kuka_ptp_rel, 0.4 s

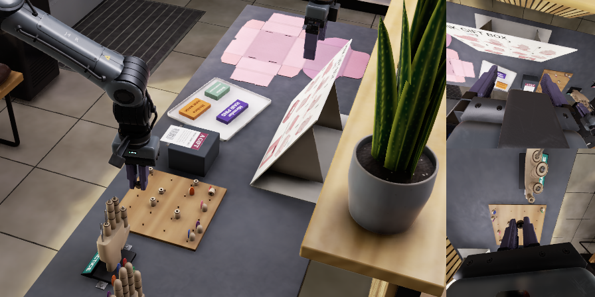R joints 6 85 -39 106 -58 -13 2, 299 -503 193, 0 0 -100, -98 -20 0, 15. L joints 44 -20 -25 66 10 -114 22, 575 -54 377, 0 0 -100, 0 -100 0, 94. Torso joints 630. Base. Camera 821 -1441 1163, -25 73 -63, 94 35 3

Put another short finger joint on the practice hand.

R: PTP_REL {A1 -2.68, A2 12.08, A3 -3.36, A4 -4.20, A5 8.74, A6 13.58, A7 2.28}
R: GRIP(0.2)
